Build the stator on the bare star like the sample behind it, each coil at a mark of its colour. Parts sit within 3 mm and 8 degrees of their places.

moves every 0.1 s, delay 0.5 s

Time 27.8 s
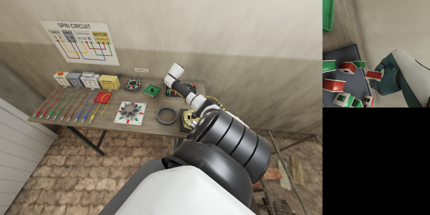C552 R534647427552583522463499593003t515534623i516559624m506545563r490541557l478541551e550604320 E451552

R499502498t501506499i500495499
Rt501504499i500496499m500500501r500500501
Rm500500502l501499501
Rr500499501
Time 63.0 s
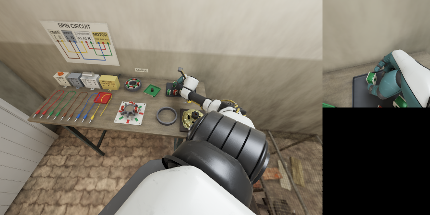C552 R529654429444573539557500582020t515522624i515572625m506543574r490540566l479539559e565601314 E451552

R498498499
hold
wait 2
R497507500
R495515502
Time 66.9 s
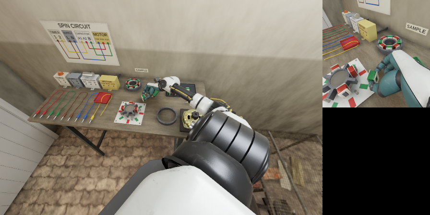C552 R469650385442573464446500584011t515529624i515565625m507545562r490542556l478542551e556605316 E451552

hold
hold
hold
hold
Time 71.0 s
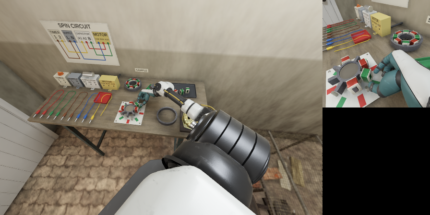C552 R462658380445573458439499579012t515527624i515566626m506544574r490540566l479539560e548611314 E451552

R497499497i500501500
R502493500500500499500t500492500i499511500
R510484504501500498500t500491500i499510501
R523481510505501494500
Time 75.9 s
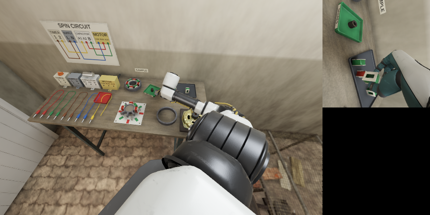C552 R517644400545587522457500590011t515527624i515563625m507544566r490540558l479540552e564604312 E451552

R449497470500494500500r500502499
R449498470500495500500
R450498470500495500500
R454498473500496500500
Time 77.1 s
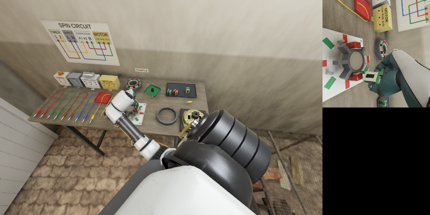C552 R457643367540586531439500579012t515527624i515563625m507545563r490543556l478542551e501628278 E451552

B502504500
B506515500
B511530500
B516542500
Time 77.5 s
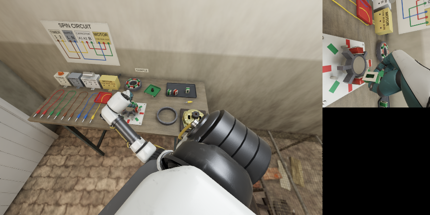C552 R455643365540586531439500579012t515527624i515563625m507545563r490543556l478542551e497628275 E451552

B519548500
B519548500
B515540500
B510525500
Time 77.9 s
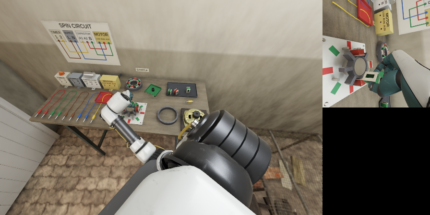C552 R453643364539587530439500579012t515527624i515563625m507545563r490543556l478542551e496627274 E451552

B504510500
hold
hold
R500498499
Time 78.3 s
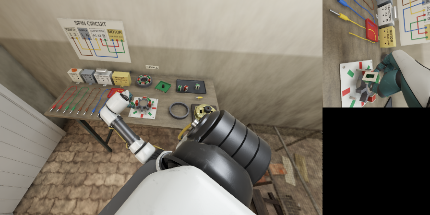C552 R455643365540586531439500579012t515527624i515563625m507545563r490543556l478542551e500628276 E451552

hold
hold
hold
hold
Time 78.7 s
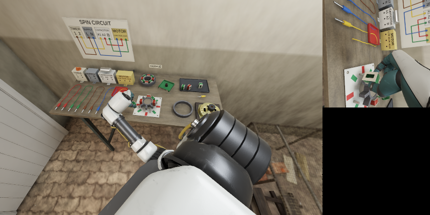C552 R456643366540586531439500579012t515527624i515563625m507545563r490543556l478542551e499628276 E451552

hold
hold
R501500499
R502507501
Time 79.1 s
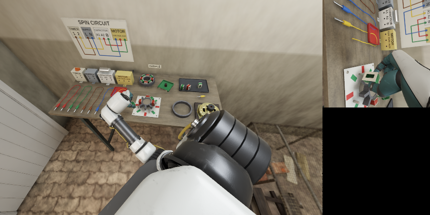C552 R455643365540586531439500579012t515527624i515563625m507545563r490543556l478542551e497628275 E451552

R504516505
R507522507
R508523507500499500500
R507520506
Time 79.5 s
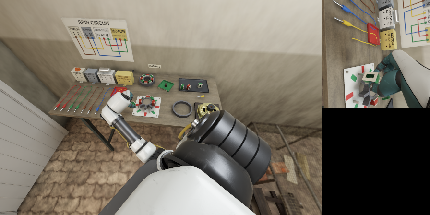C552 R455643365540586531439500579012t515527624i515563625m507545563r490543556l478542551e497628275 E451552

R505514504
R503506501
hold
hold
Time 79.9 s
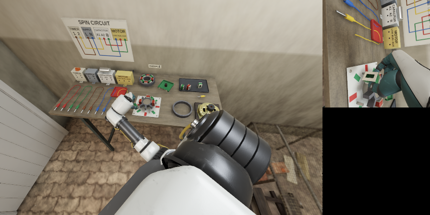C552 R457651368540586531439500579012t515527624i515563625m507545563r490543556l478542551e501629276 E451552

hold
hold
R500499500
R500499502501499499500
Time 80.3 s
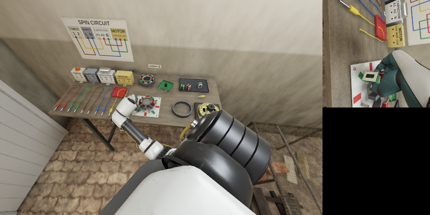C552 R459656370540586531438500579012t515527624i515563625m507545563r490543556l478542551e505630277 E451552

R501498502
R502498502
R504498502
R505498503
R506498504
R506498504
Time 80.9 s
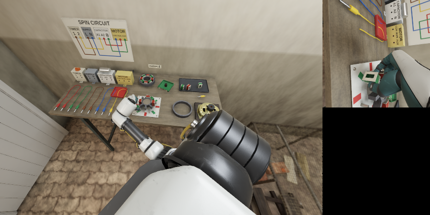C552 R459657370540586531438500578012t515527624i515563625m507545563r490543556l478542551e505630278 E451552

R504498502
hold
hold
hold
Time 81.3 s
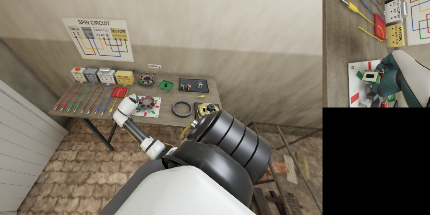C552 R461656372540586532437500578012t515527624i515563625m507545563r490543556l478542551e507630279 E451552

hold
Rt500512497i501490497
Rt500504499i500497499
Rt500499500i500501500
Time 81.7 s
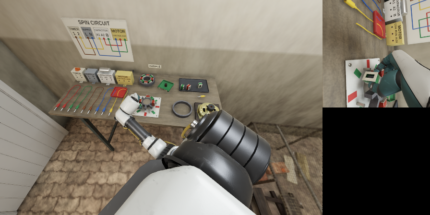C552 R462656373540586532437500578012t515527624i515563625m507545563r490543556l478542551e508630280 E451552

Rt500496500i500503500
Rt500495500i500504500
hold
Rt500499500i500503500m500499504r500498504l500499503
Ri500502500m500499506
Rm500500506r500498507l501498506
Ri500501500m499500506l500499503
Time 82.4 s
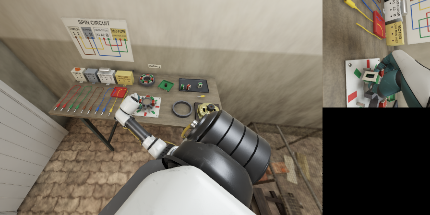C552 R462656373540586532438500578015t515526624i515566625m507545563r490543556l478542551e508630280 E451552

R499499498m500500502r500500504l500500503
R495500494m500500502r500500502l500500502
R490502489t500505500i500494500m500500503r500500503l501499503
R491502490i500490500
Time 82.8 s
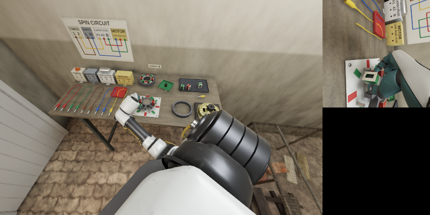C552 R462656373540586532438500578019t515523624i515570625m507544566r490541559l478541553e508630280 E451552

R495501495t500505500i500495500r500500501
Rt500504500i500496500
R501499500t500504500
R503498502t500501500
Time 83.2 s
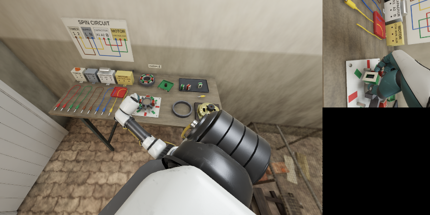C552 R461657372540586532438500578020t515523624i515571625m507544571r490540564l478540557e507630279 E451552

R505498503t500506498i501493498m500500499r500500499l500500499
R505499503t500502499i501497499m500500501r500500499l501500500
R505499502t500506499i501494499m500500499r500500498l500500499
R504499501t500507498i501492497m500500497r500500497l500500497
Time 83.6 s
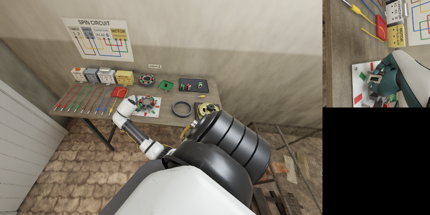C552 R459658370540586532437500578010t515529624i515564625m506544574r490540566l479539560e506630278 E451552

R502496500t500505499i500494498m500500498r500500498l501500498
R497485496499501500500t500500499i500498499l501500499
R496472496499503501500t500495501i500503500m500500502r500500502l500500502
R509469505498507503500t499487502i499512501
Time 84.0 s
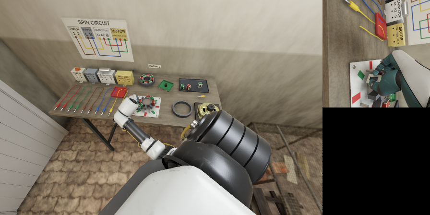C552 R461658371540586532437500578003t515533623i516559625m506544574r490540566l479539559e507630279 E451552

R526474517497512505500i499513501m500500502r500500502
R541486528496515506500l500500501
R548497533496518507500t500497500r500500501
R551503534496520508500
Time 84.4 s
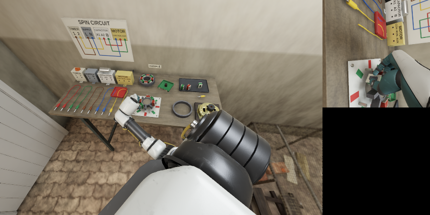C552 R461656371540586531438501578001t516536623i516559625m506544572r490540563l479539557e507630279 E451552

R549503533497520510500
R549503533498521510500
R550503533498522510500
R550502533499522511500
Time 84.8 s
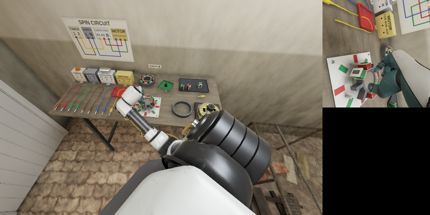C552 R473646380538590519453500589019t514523625i515571625m507544574r490540566l479539559e518627294 E451552

R550503534500522511500
R550504533501521510500
R551503533502520509500
R549503531502519509500
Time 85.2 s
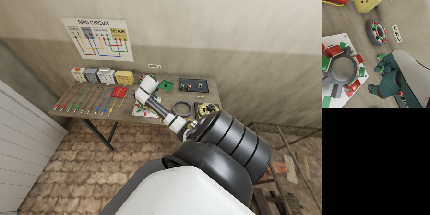C552 R492649392530595506479500598020t515522625i515572625m507544574r490540566l479539559e532621305 E451552

R547502530503517508500
R542502527503514506500
R535502522502510504500
R526501517502506502500
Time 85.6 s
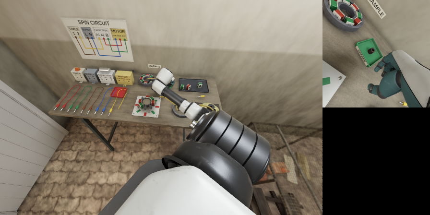C552 R513651406515599498511500599020t515522625i515572625m507544574r490540566l479539559e548610315 E451552

R518500512501504501500
R510499505
hold
R500498498
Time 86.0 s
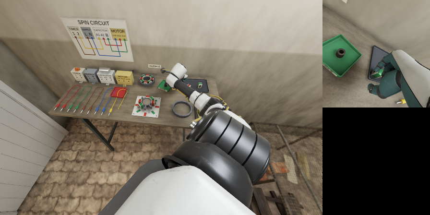C552 R532653419502600499535500594020t515522625i515572625m507544574r490540566l479539559e554602321 E451552

hold
hold
hold
R499498499
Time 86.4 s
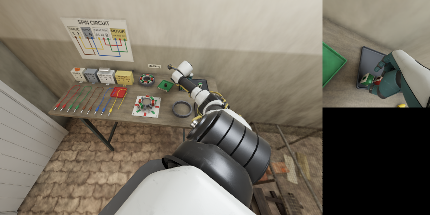C552 R541654425500600499542501591020t515522625i515572625m507544574r490540566l479539559e553599324 E451552

R498498499
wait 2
R500498498
hold
R499499498
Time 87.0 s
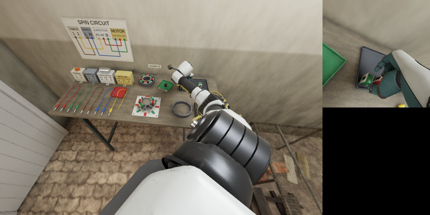C552 R541654425500600500541500591020t515522625i515572625m507544574r490540566l479539559e553599324 E451552

R496500498501501500500
R495504498
R497510498500501500500
R499513498t500501500i500498500
R500511499
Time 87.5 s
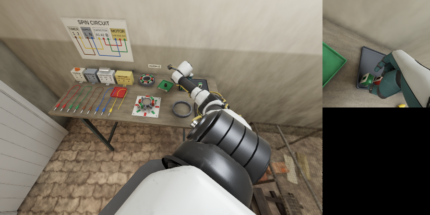C552 R541654425500600500541500591020t515522625i515572625m507544574r490540566l479539559e552600324 E451552

R500507499t500507500i500489500
R500503499i500492500
Rt500506500i500494500
Rt501504499i501496499
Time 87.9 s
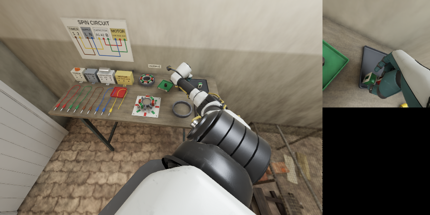C552 R540657425500600500543500591020t515522625i515572625m507544574r490540566l479539559e550601323 E451552

Rt501509497i501491497m500500498r500500498l500500499
Rt501514496i502485495m500500497r500500497l501500497
R499491498t501515496m500500497r500500497
R498476498m500500497r500500497l501501497
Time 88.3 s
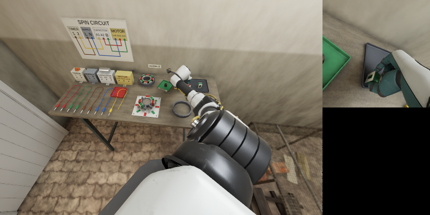C552 R540661425500600500543500590013t515527625i515565626m507544574r490540566l479539559e547603323 E451552

R489467495500502500500m500500497r500500497
R471469489500504500500m500500497r500500497l500500498
R454478483500507500500t502515496m500500497r500500497l500500498
R445489481500508500500
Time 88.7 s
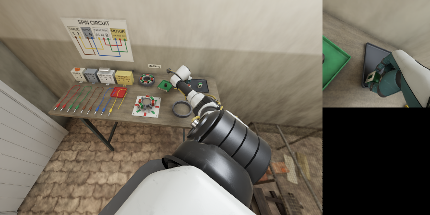C552 R540661425500600500543500590011t515527624i515563625m507544572r490540564l479539557e547603323 E451552

R442496481500509500500m500500497r500501497l500501498
R441498481500510500500
R441498480499511500500m500500497l500501498
R442499480499511500500m500501498r499501499l500501499
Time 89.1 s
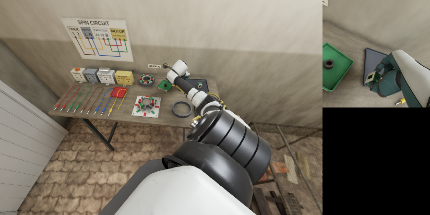C552 R531650422500600501547500589011t515528624i515563625m507544568r490540560l479539554e550601323 E451552

R442498480500510500500
R442498480500510500500
R443498480500510500500m500500499r500502499
R443498480500509500500
